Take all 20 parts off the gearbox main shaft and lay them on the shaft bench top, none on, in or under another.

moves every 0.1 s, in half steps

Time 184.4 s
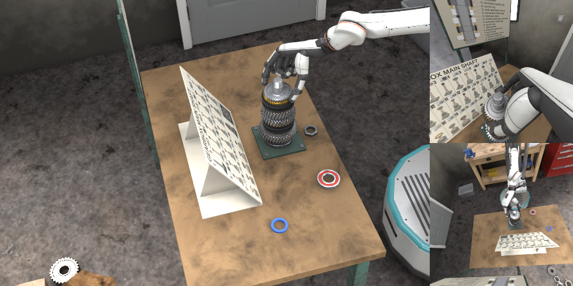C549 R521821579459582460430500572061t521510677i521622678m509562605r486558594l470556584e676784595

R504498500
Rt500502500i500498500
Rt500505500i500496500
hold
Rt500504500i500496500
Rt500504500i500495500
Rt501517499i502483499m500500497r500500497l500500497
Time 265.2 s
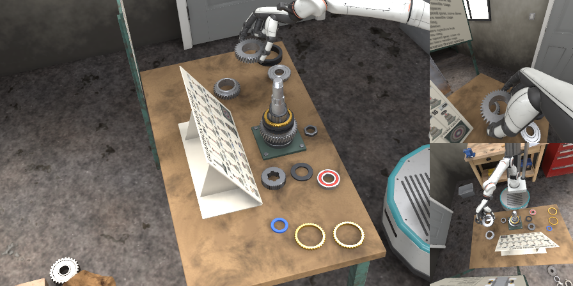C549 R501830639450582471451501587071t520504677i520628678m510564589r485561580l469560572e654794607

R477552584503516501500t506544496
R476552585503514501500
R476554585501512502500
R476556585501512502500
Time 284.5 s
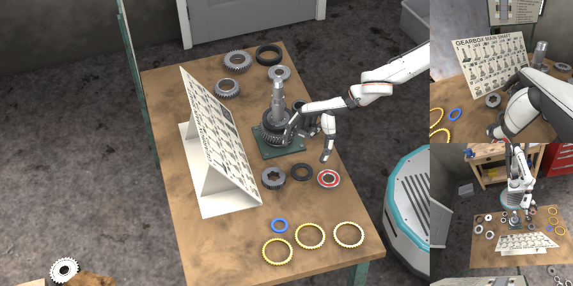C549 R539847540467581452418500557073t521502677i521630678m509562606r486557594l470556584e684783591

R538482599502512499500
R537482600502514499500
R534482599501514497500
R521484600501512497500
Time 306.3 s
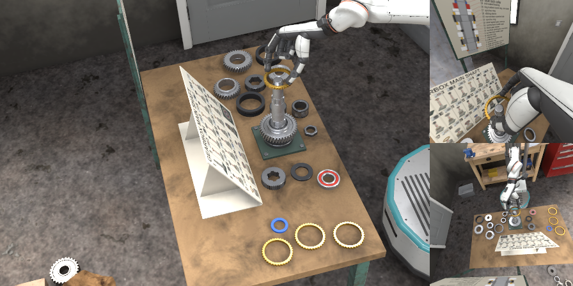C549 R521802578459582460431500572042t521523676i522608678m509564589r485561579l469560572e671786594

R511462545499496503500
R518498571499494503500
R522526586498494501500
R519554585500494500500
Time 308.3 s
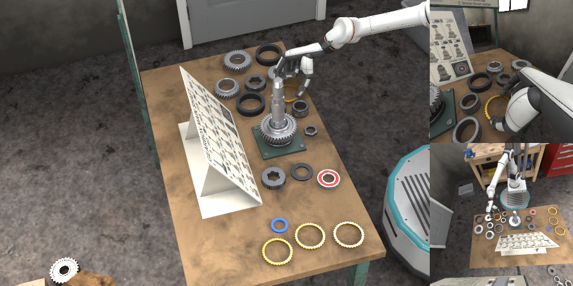C549 R533874632467582453418500557042t521523676i522608678m509564589r485561579l469560572e672786609

R502500499
hold
hold
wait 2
R501496497
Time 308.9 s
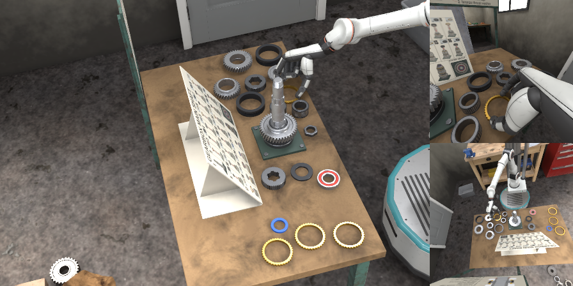C549 R533874632467582453418500557042t521523676i522608678m509564589r485561579l469560572e672786609

hold
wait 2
Rt502524497i502476496m500499501r500500501l500500501
R502496499t501500503i500500503m500498507r500499502l501500504
R502494499t501478502i500524502m500501510r500497508l501497509
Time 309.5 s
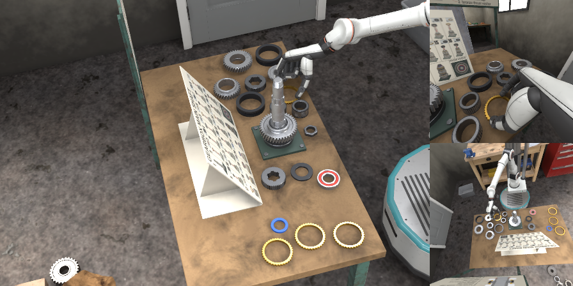C549 R533874631467582453418500557040t522524678i522608680m509563594r486560581l469559574e672786609

R502490499t501469500i500534499m500499513r500497512l501496510
R503476497t500467497i500532496m500499510r500498510l501498505
R502458488t499482497i500516497r500499506l501500502
R502436464500502500500l501500502
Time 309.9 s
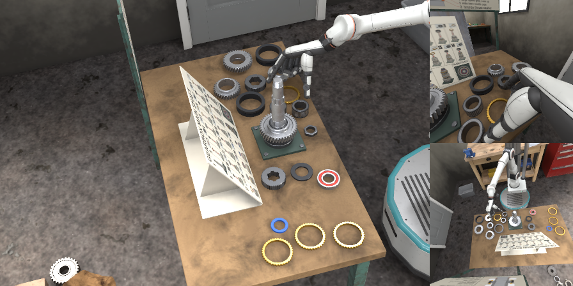C549 R533867629467582453418500557095t521488676i522646677m509562606r486557593l470556582e673785608

R502430438500506500500
R502440419502510499500
R501460406502512499500l500500501
R500474404500512500500
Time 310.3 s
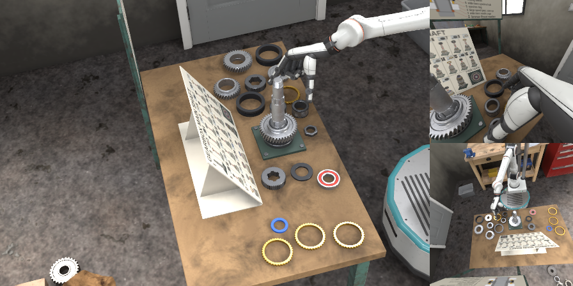C549 R532856612463582456423500563095t521487676i522644678m509562606r486557594l469556584e682783601

R497480408498512501500
R493490409499512498500
R482500408499512498500
R472512410500510500500
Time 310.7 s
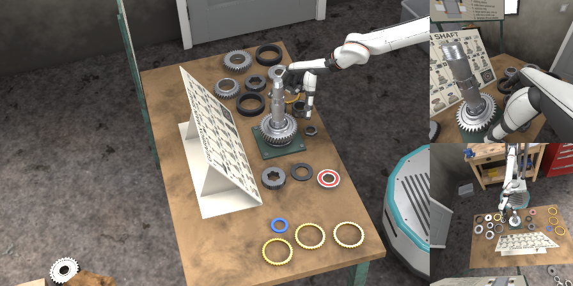C549 R530855591460582459429500570095t521487676i522644678m509562606r486557594l469556584e683782598

R463526420500506500500
R461530434498504501500
R468526457
R482516477
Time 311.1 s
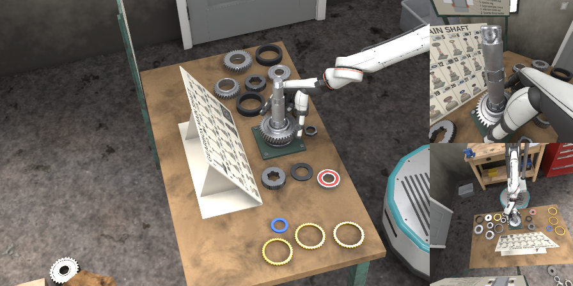C549 R522861579459582460431500572095t521487676i522644678m509562606r486557594l469556584e674785595

hold
R500500500
hold
hold
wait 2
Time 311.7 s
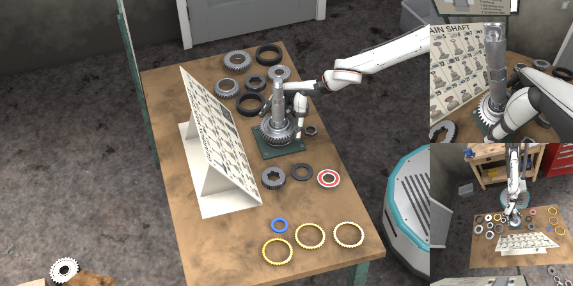C549 R521862578459582460431500572095t521487676i522644678m509562606r486557594l469556584e673785594

R502498504
hold
hold
Rt500502501i500501500
Rt500507500i499496500
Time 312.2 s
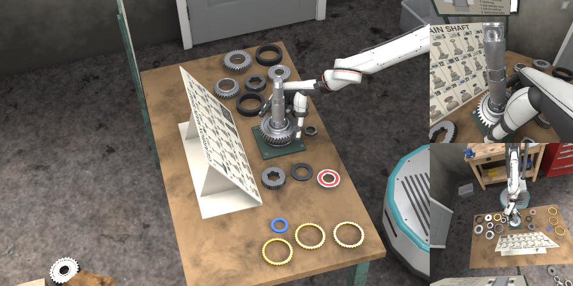C549 R521862578459582460431500572094t521487676i522644678m509562606r486557594l469556584e673785594

Rt500506500i500496500
Rt500504500i500494500
Rt500498500i500495500
Rt500495499i500494500
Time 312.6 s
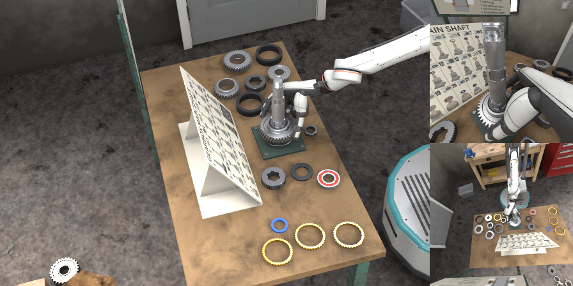C549 R521862578459582460431500572086t521492677i521638678m509562606r486557594l469556584e673785594

Rt500509502i500491502m500500499l501500500
Rt501528503i501475503m500500496r500501496l501500497
Rt501544502i502459501m500499495r500500496l501501496
Rt502545500i503455499m500500495r500500496
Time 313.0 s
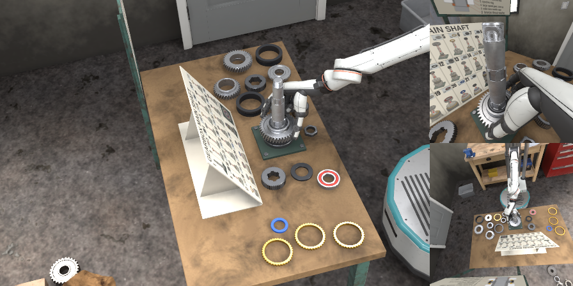C549 R521862578459582460431500572081t521496678i522635679m509562602r486557591l470556582e673785594

Ri502455499m500500495r500500496l501501496
Rt502543500m500500496r500500496
Rm500500496r500501496l501501497
Rm500500496r500501496l500501497
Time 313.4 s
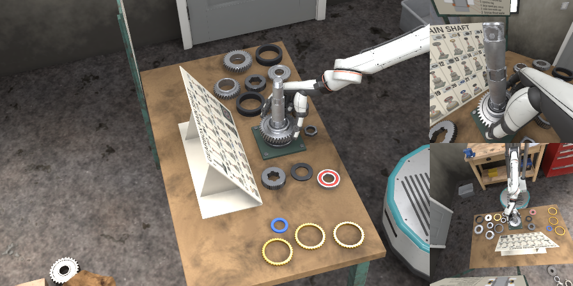C549 R521862578459582460431500572080t521497678i521635679m509562597r486557586l470557578e673785594

Rm500500496r500501496l500501497
Rm500500496r500501496l500501497
R503492501m500501496l500501497
R503486501r499502498
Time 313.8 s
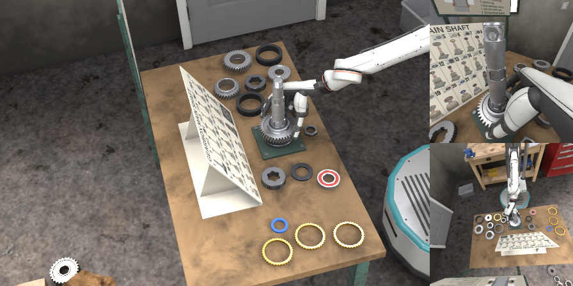C549 R521862578459582460431500572080t521497678i521635679m509562591r486559581l469559574e673785594

R503474501
R503460501m500501499r499502498
R503444501
R503436503
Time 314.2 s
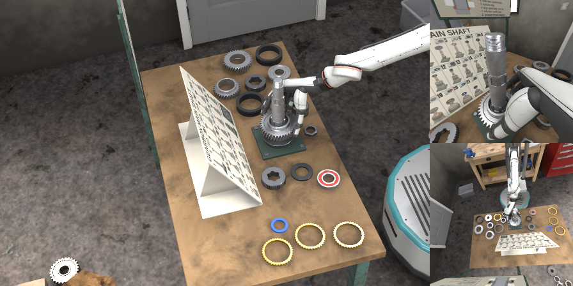C549 R521858578459582460431500572081t518497677i520635678m509563590r485560580l469559572e674785594

R504424505
R506418504
R505410502
R503410501
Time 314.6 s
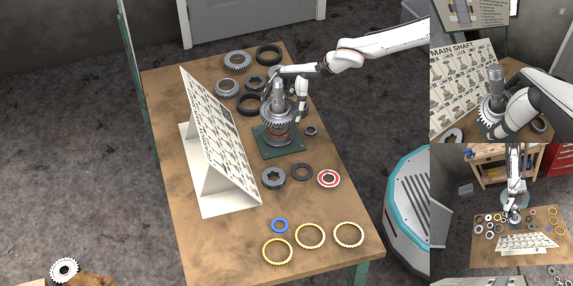C549 R522842579459582460431500572081t517497677i520635678m509564589r485561580l469559572e677784595

R501404502
R503396501
R503386501
R503378501
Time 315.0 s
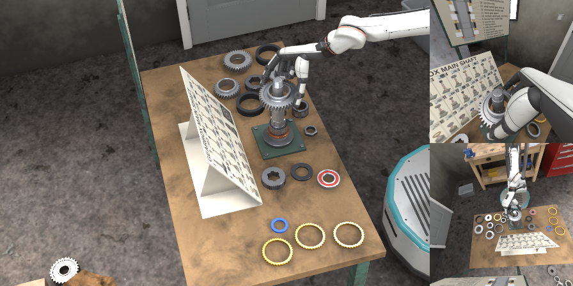C549 R521822578459582460431500572081t517497677i520635678m509564589r485561580l469559572e676784595

R504382500
R504392498
R507414482499496503500
R511442456499492503500
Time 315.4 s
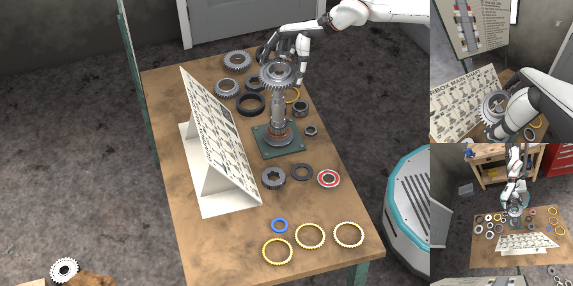C549 R522801577459582460430500572081t517497677i520635678m509564589r485561580l469559572e671785594

R516474426498490501500
R518498405500488500500
R519522403501486502500
R519542409499484503500
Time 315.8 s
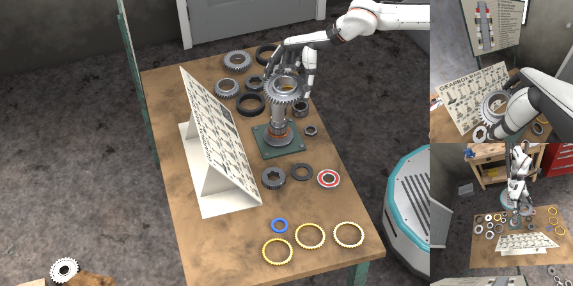C549 R525802557463582457424500565081t518497677i520635678m509564589r485561580l469559572e672785591

R519558422498482501500
R515570428498482501500
R513574435498482501500
R512580438498480501500
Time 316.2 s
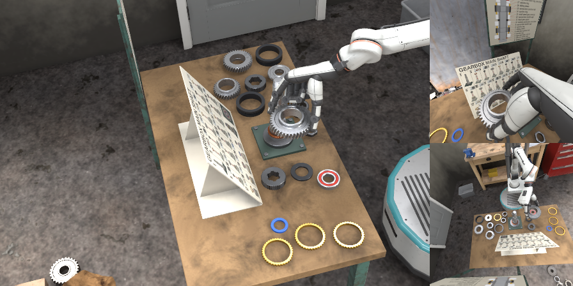C549 R528819540469582453416500555081t518497677i520635678m509564589r485561580l469559572e676784589

R513580440498480501500
R512578442498482501500
R514578442498482501500
R512580442497484499500
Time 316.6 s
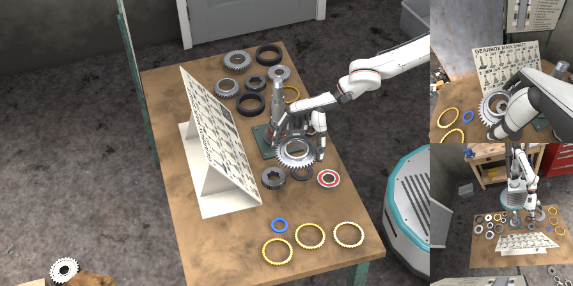C549 R531839526476582449409500542081t517497677i520635678m509564589r485561580l469559572e675785588

R511582445497484499500
R509584450498486501500
R507584462498488501500
R506576473498490501500
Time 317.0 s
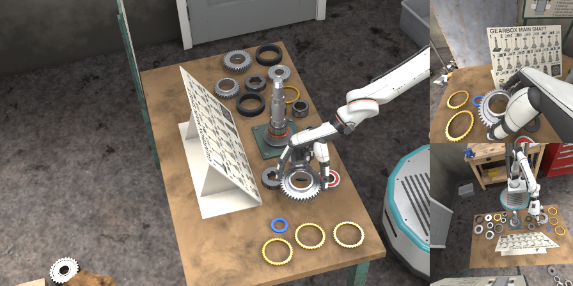C549 R534859514482582446405501532081t518497677i520635678m509564589r485561580l469559572e670787584

R504564489
R502554499498498501500
R500536504
R501518506
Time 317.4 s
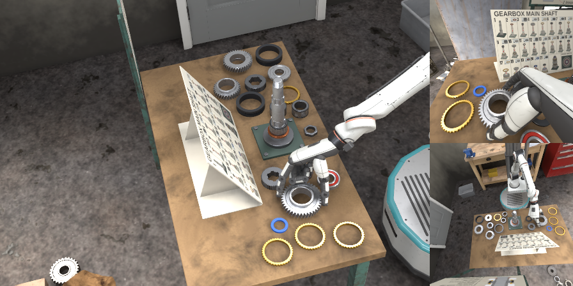C549 R534873511484582445404500529081t517497677i520635678m509564589r485561580l469559572e666789582

R502506506
R502496506
hold
hold
R503502501t502531502i502469501
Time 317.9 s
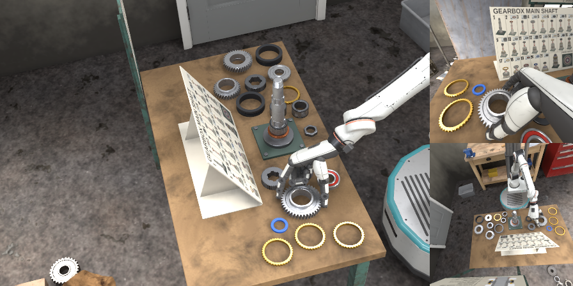C549 R534875512483582445404500529081t519497677i520635678m509564589r485561580l469559572e666789582

R503500501t500509501i500491501
R503498501t500499500i500501500
R501494502t500499500i500501500
R502478506t500498500i500501500
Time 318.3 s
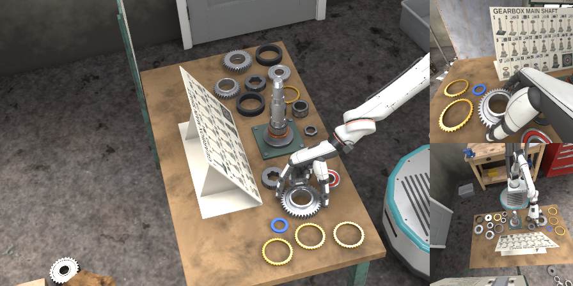C549 R534875512483582445404500529085t518494677i520637678m509564589r485561580l469559572e665789582

R505460511
R511438530500504500500
R518428551500508500500t502499500i501504500m500499507r500500504l501498505
R523434573500510500500m500497510r500498505l500498504
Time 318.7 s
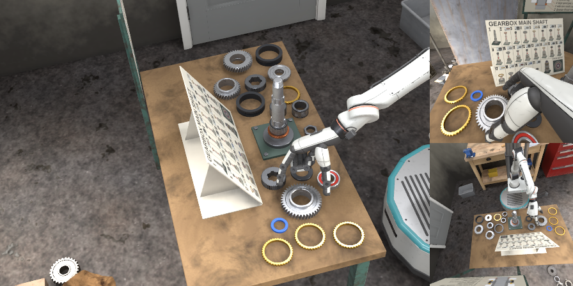C549 R535862518481582445405500532087t519493677i520638678m509563591r485560580l469559573e672786586

R527456588502514499500t502498500i501503500m500498511r500497510l501497508
R530470598499516498500m500500508r500499506l500499505
R534474603500518500500i500501500m500501506r500500505l501500504
R534478603502520499500r500500503l501500502
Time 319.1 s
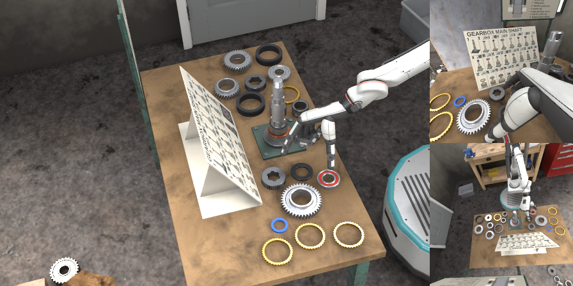C549 R541854538475581448410500543090t521491677i521642678m509562603r486558589l469556581e685782593

R532480599501520497500r500500503l501500502
R531482602501520497500l500500502
R528482601502520499500r500499502l500500502
R518482601502520499500
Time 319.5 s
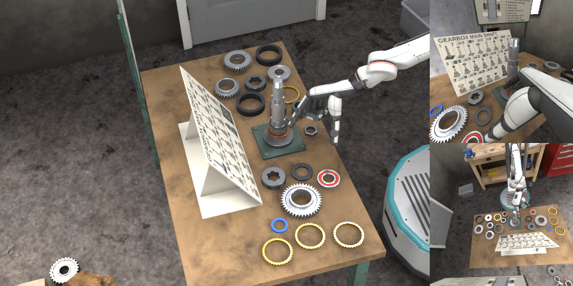C549 R547850560467581452417500556090t521491677i521642678m509562605r486558593l469556583e697781597

R500484600501520497500l501499501
R472492586503518497500
R444498568504516498500
R421514545502516499500
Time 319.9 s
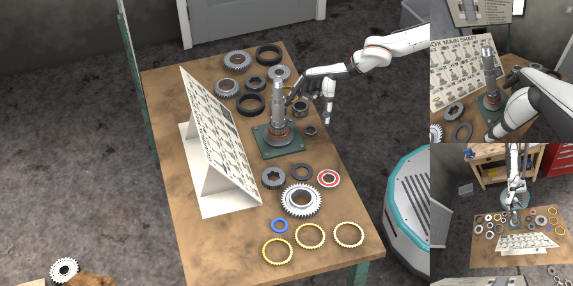C549 R541847578462582457425500566090t521491677i521642678m509562605r486557594l470555584e695781597

R411528526500516500500
R420544502
R438550488
R463542485501504502500
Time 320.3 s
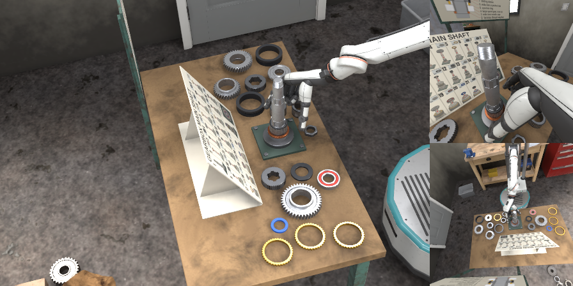C549 R525855580460582459430501571090t521491677i521642678m509562605r486557594l470555584e677784595

R479530487
R492514492
R499504498501500502500
hold
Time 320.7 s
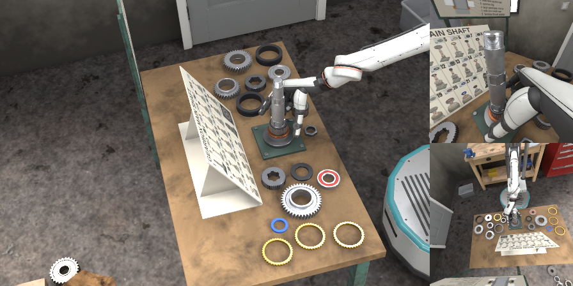C549 R521859578459582460430500572090t521491677i521642678m509562605r486557594l470555584e674785594

hold
Ri500497500
Rt500506500i500491500
Rt500510500i500488500
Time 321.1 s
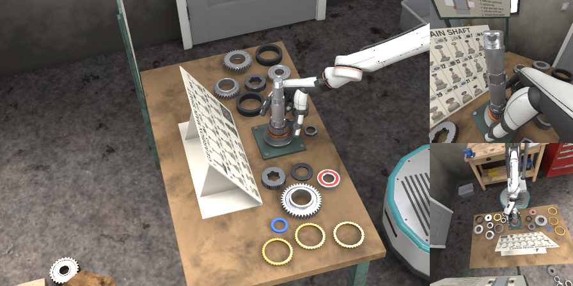C549 R522859578459582460430500572082t521495678i521635678m509562605r486557594l470555584e674785594

Rt500509499i500489500
Rt500508499i500489500
Rt500509500i500489500
Rt500511500i500489500
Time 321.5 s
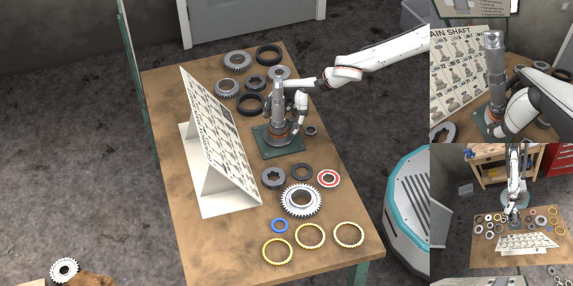C549 R522859578459582460430500572063t521507677i521620678m509562605r486557594l470555584e674785594

Rt500511500i500489500
Rt500510500i500489500
Rt500510500i500488500
Rt500510500i500487500
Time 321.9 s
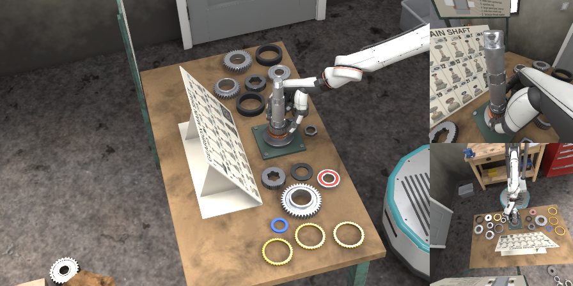C549 R522859578459582460430500572042t521520677i521606678m509562605r486557594l470555584e674785594

Rt500510500i500489500
Rt500510500i500499500
Rt500510500i500501499m500500501
Rt501504499i501489498m499500500
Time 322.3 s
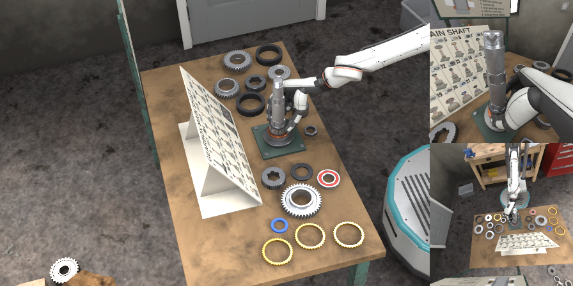C549 R522859578459582460430500572034t521529677i521606678m509562605r486557594l470555584e674785594

Rt502514497i503475495m500500496r500501496l501501497
Rt502525493i505463490r500500496l501501496
Rt502531492i505464489m500500495r500500496
Rt502532492i504464489m500500495r500500496l501501496
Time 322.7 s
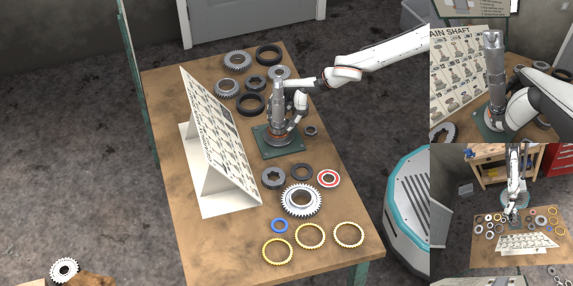C549 R521860579459582460430500572032t522528676i522601678m509562600r486557589l470556581e674785594

Rr500500496
Rm500500496r500501496l501501497
Ri506465490m500500496r500501496l500501497
hold
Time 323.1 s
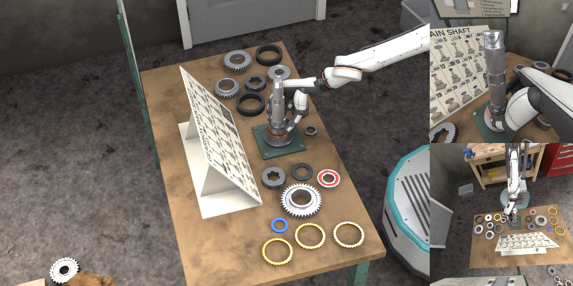C549 R521859579459582460430500572032t521528676i521601678m509562594r486558584l470558576e674785594

R504494498m500500496r500501496l500501497
R502474499
R502448499m500501497r499501497l500501497
R503414501
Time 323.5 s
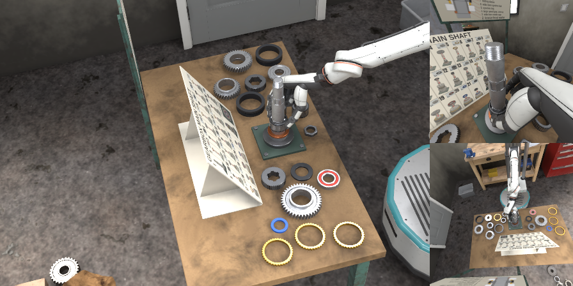C549 R521853579459582460431500572033t521528676i522602678m509562590r486559581l469559573e675784595

R503394501m500502498r499502498
R504384498
R504382498
R503386501
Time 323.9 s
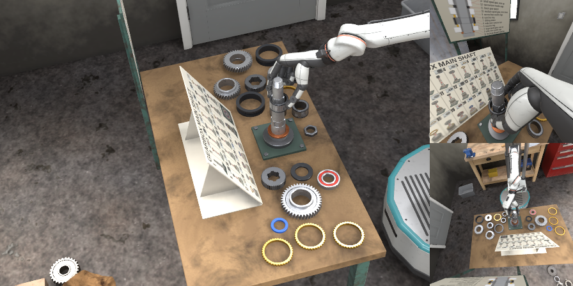C549 R522828578459582460431500572034t521528676i522601678m509564589r485560579l469559572e677784595

R501386502
R501386502
R503390501
R507400497
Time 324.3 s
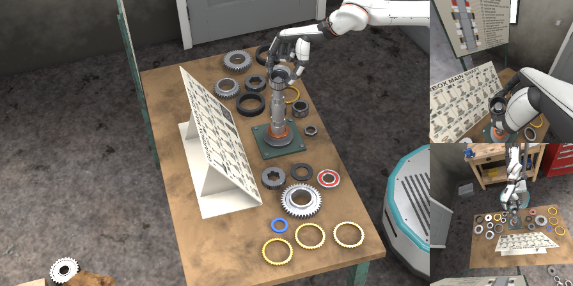C549 R522805578459582460431500572034t521528676i522601678m509564589r485560579l469559572e673785594

R516420491500502500500
R536454478500506500500
R557486465499508503500
R569522457499512503500
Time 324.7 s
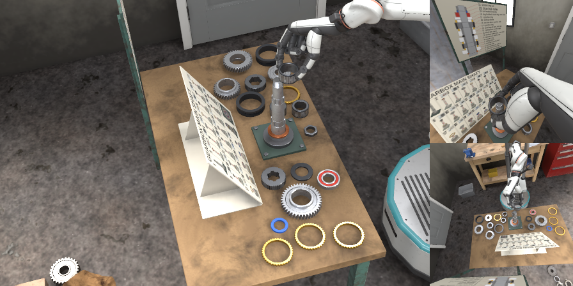C549 R530797573456581462434500575034t521528676i522601678m509564589r485560579l469559572e677784593

R567554458500514500500t504532492r500501500
R554582464499516498500
R546596471499516498500
R540602476501518497500
